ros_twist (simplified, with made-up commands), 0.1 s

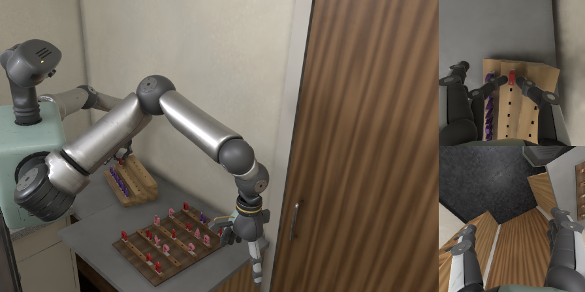R 501 -451 1297, 0 0 -100, 0 100 0, 126, tips 0 -75 145, 23 74 147, 0 74 147, -23 74 147. L 422 755 963, -11 20 -97, 99 13 -8, 13, tips 0 16 145, 23 -79 144, 0 -15 147, -23 -89 140. Base. Camera 101 -1130 2006, 38 81 -45, 92 -40 5

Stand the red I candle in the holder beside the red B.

right_twist: {linear: {x: 0.000, y: 0.000, z: 0.000}, angular: {x: 0.00, y: 0.00, z: 0.00}}
right_gripper: {position: 0.126}
right_thumb: {thumb_x: 0.000, thumb_y: 0.000, thumb_z: 0.000}
right_index: {index_x: 0.000, index_y: 0.000, index_z: 0.000}
right_middle: {middle_x: 0.000, middle_y: 0.000, middle_z: 0.000}
right_ring: {ring_x: 0.000, ring_y: 0.000, ring_z: 0.000}
left_twist: {linear: {x: 0.000, y: 0.000, z: 0.000}, angular: {x: 0.00, y: 0.00, z: 0.00}}
left_gripper: {position: 0.016}
left_thumb: {thumb_x: 0.000, thumb_y: 0.000, thumb_z: 0.000}
left_index: {index_x: 0.000, index_y: -0.060, index_z: -0.040}
left_middle: {middle_x: 0.000, middle_y: 0.000, middle_z: 0.000}
left_ring: {ring_x: 0.000, ring_y: -0.050, ring_z: -0.040}
cmd_vel: {linear: {x: 0.000, y: 0.000}, angular: {z: 0.00}}
